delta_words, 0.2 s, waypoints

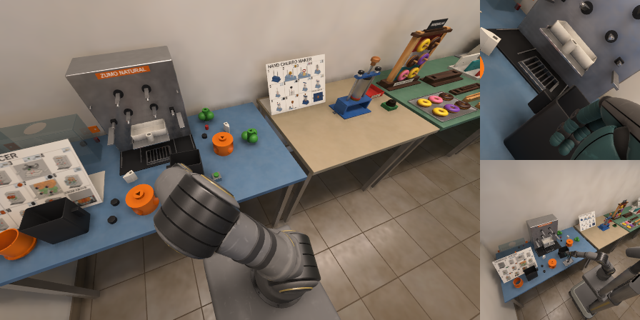R -233 624 412, -4 100 7, -40 -8 91, 30, tips 13 18 104, 17 60 105, 4 61 105. Base. Camera 784, 0 77 64, 100 0 0

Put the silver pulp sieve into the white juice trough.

R right 32 down 48 near 15 ccw 1 open 1t500500500i500500500m500500500 B500500500
